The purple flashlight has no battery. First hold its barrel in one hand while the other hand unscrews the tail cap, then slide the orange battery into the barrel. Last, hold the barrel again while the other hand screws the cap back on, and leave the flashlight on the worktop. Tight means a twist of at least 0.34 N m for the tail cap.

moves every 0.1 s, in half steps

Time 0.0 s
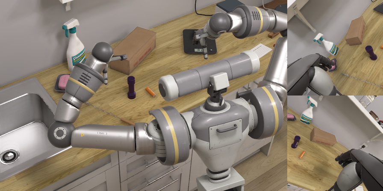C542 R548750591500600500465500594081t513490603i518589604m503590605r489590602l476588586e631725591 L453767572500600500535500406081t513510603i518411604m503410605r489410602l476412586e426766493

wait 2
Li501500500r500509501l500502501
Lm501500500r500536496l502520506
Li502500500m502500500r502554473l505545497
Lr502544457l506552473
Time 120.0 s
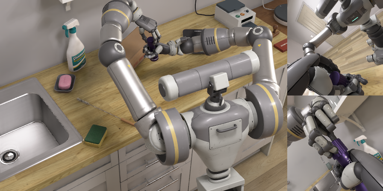C542 R494771608441513421420476555000t500545593i515534577m505533564r494523560l484525567e609748608 L499759617518598508410513543026t513480604i521443605m506441605r492466549l482466544e466727550

Rt500489505i503506512m499503513r498507517l498507510
Rt507473510i505522523m499516531r497525534l494528522
Rt506469509i503537524m498537538r496538537l494546521
Rt509472506i497547513m499530526r498538525l497541513 Lr500499499
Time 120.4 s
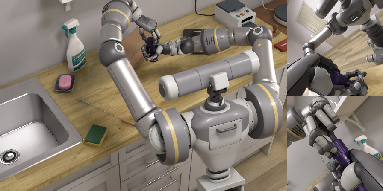C542 R494771608441513420420476555002t503529600i520546596m504540586r491535585l481541585e609748608 L499759617518598508410513543026t513480604i521443605m506441605r492465548l482465543e466727550

Rt506480502i497528504m499525510r499526510l497527502
Rt505486501i498510500m500514502r500519503
Rt503491500i500497500m500511501r500513501l499505498
Ri500496501r500509500l500503499
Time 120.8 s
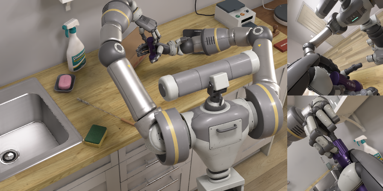C542 R495771608441513421420475555063t511503604i518580605m503575605r489574602l477577591e609748608 L499759617518598508410513543026t513480604i521443605m506441605r492464547l482465543e466727550

Rt501498500
hold
R501500502
R510498513
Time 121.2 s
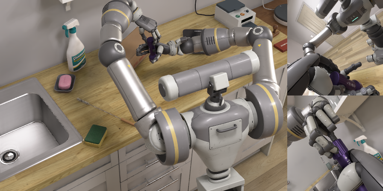C542 R495771608441513421420475555065t512501604i517578605m503577605r489578602l477579590e609748608 L499759617518598508410513543026t513480604i521443605m506441605r492464547l482465543e466727550

R520496526
R532492543
R541490554e513486494
R543488560e514494496
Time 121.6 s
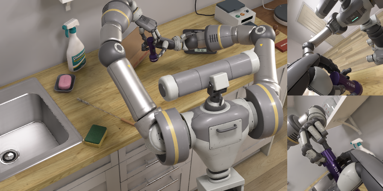C542 R501770617441513421420475555065t512501604i517578605m503578605r489578602l477579590e611746607 L499759617518598508410513543026t513480604i521443605m506441605r492464547l482465543e466727550

R543488560e517508499
R540492552
R531494541
R516496521
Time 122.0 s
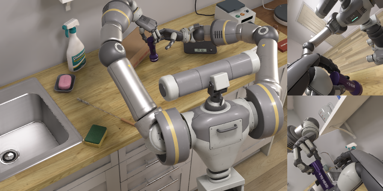C542 R510768628441513421420475555065t512501604i517578605m503578605r489578602l477579590e614748607 L500759617518598508410513543026t513480604i521443605m506441605r492464547l482465543e466727550

hold
R500500500
hold
hold
L481524497499500503500
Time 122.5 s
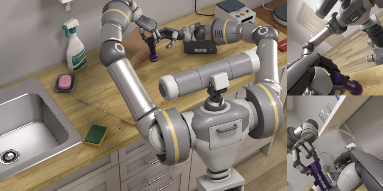C542 R510768629441513421420475555065t512501604i517578605m503578605r489578602l477579590e614748607 L500759617518598508410513543026t513480604i521443605m506441605r492464547l482465543e466727550

L463550496498500505500e467532495
L448570496497500508500e463538496
L442578497498500510500
L446582495498500510500
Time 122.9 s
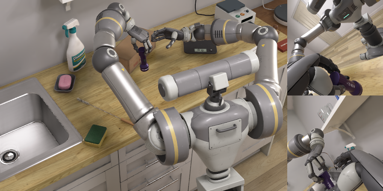C542 R510768629441513421420476555065t512501604i517578605m503578605r489578602l477579590e614748607 L489774616512599506410509542026t513480604i521443605m506441605r492464547l482465543e459733550

L452586495498500510500
L457592497496500511500e477546503
L467594499495500509500
L478586499498500505500
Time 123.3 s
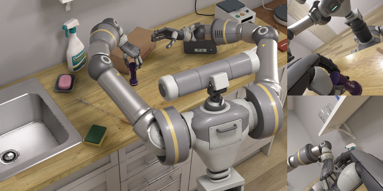C542 R510768629441513421420475555065t512501604i517578605m503578605r489578602l477579590e614748607 L479794615505600503409504542026t513480604i521443605m506441605r492464547l482465543e454743550

L488576498
L495562498
L499548498
L500532500e494522501
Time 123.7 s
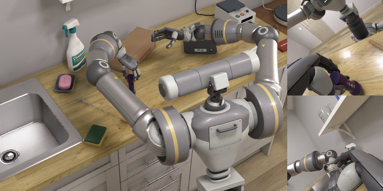C542 R510768629441513421420475555065t512501604i517578605m503578605r489578602l477579590e614748607 L478809615504600503409503542026t513480604i521443605m506441605r492464547l482465543e452750551

L500520500e494520501
L500508500e496510500
Li498509498m499512495r499499500e498504501
hold
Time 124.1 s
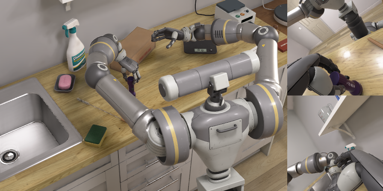C542 R510768629441513421420475555065t512501604i517578605m503578605r489578602l477579590e614748607 L478811615504600503409503542026t513480604i521443605m506441605r492464547l482465543e451752551

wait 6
Lt500488497i499505499m500507498
Lt500499500i500501500m500501500
Lt500501500i500499500m500499500
hold
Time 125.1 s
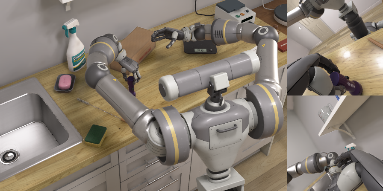C542 R510768629441513421420475555065t512501604i517578605m503578605r489578602l477579590e614748607 L478811615504600503409503542029t513482605i520442606m505440605r491464547l482465543e451752551

Lt500500499i500499500m500499500
Lt500501500i500499500m500499500
Lt500504500i500495500m500495500
Lt500508500i500491500m500492500r500502502l500500502
Lt499508500i500490500m500491500r500501502l500501503
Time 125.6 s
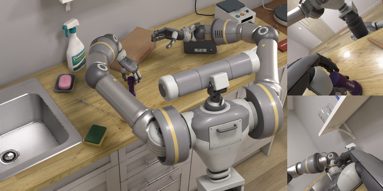C542 R510768629441513421420475555065t512501604i517578605m503578605r489578602l477579590e614748607 L478811615504600503409503542038t513486604i520437606m505436605r491464548l482465543e451752551

Lm500495500r500502505l501502505
Ll500501503
Lr500500502l500500503
L500492500r500500502l500500502
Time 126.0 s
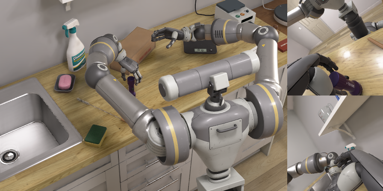C542 R510768629441513421420475555065t512501604i517578605m503578605r489578602l477579590e614748607 L478811615504600503409503542049t513491604i520430606m505431605r491466552l481467548e451752551

L500478500
L500460500t500499500
L500442500r500500502l501500501
L500432500
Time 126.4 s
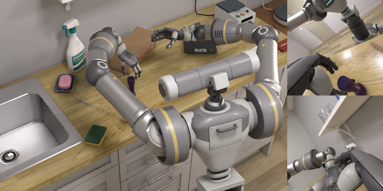C542 R510768629441513421420475555065t512501604i517578605m503578605r489578602l477579590e614748607 L478801615504600503409503542048t513491604i520430606m505431605r491466554l482467550e452749550

L500430500
L500436500
R500500500 L500446500
L500462500
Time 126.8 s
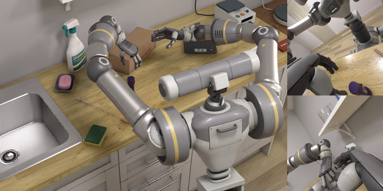C542 R510768629441513421420475555065t512501604i517578605m503578605r489578602l477579590e614748607 L478789615504600503409503542048t513491604i520430606m505431605r491466555l482467550e453743550

L500482500
hold
L500500500
hold
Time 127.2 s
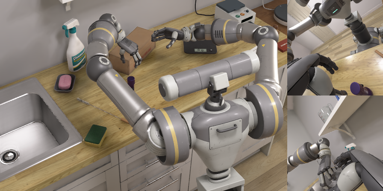C542 R510768629441513421420475555065t512501604i517578605m503578605r489578602l477579590e614748607 L478786615504600503409503542048t513491604i520430606m505431605r491466555l482467550e454742550

hold
hold
hold
hold
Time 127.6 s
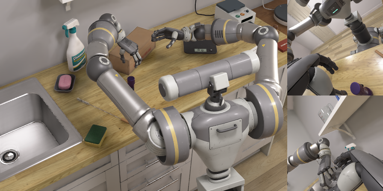C542 R510768629441513421420475555065t512501604i517578605m503578605r489578602l477579590e614748607 L478786615504600503409503542048t513491604i520430606m505431605r491466555l482467550e454742550

done
